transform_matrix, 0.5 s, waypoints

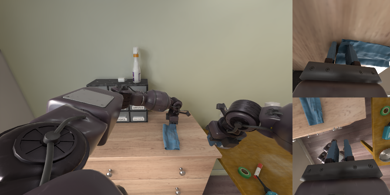R 541 125 173, 25 28 -93, 71 -71 -2, 18. L 659 395 19, 0 0 -100, -75 -66 0, 28. Camera 129 69 498, 61 69 -40, 75 -66 0
right matrix: 0.663 0.707 0.247 0.541 0.651 -0.707 0.277 0.125 0.371 -0.023 -0.928 0.173; gripper: 0.018
left matrix: 0.665 -0.747 0.001 0.659 -0.747 -0.665 0.003 0.395 -0.001 -0.003 -1.000 0.019; gripper: 0.028

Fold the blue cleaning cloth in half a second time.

left matrix: 0.665 -0.747 0.002 0.659 -0.747 -0.665 0.003 0.395 -0.001 -0.003 -1.000 0.010
